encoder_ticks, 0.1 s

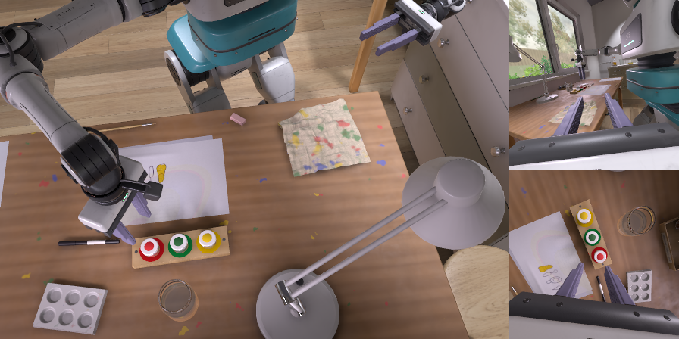R joints 118 73 -113 87 -83 94 -24, 446 -489 861, 1 0 -100, 60 -80 1, 51. L joints 37 89 -69 108 0 71 -121, 319 215 884, 0 -100 0, -100 0 0, 51. Torso joints 227. Base. Camera 824 -432 1629, -41 24 -88, 52 85 -1
3395,2882,757,3039,1107,3115,1771,51,2474,3060,1264,3275,2044,2856,667,51,227,0,0,2048

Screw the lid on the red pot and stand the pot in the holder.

3432,2919,778,3083,1105,3175,1784,51,2474,3060,1264,3275,2044,2856,667,51,227,0,0,2048
